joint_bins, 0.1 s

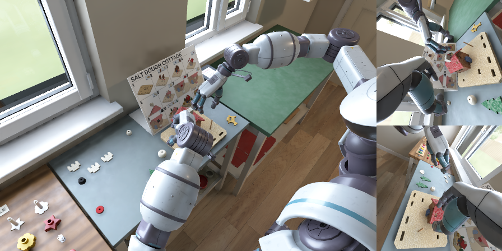R joints 123 55 -96 112 101 -50 -18, 667 -113 170, -1 1 -100, 32 95 0, 45, tips 21 26 153, 30 91 155, 6 91 154. L joints 73 49 -43 136 35 -72 -1, 657 112 198, 57 16 -80, -49 85 -18, 27, tips 24 -25 133, 25 -90 135, 9 -54 93. Torso joints 395. Base. Camera 226 533 926, 42 -50 -75, -72 -69 6

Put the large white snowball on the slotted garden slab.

127 118 129 122 134 126 118 96 128 128 128 128 128 128 128 128 128 128 132 133 127 140 125 134 58 128 128 128 128 128 128 128 128 128 128 128 128 128
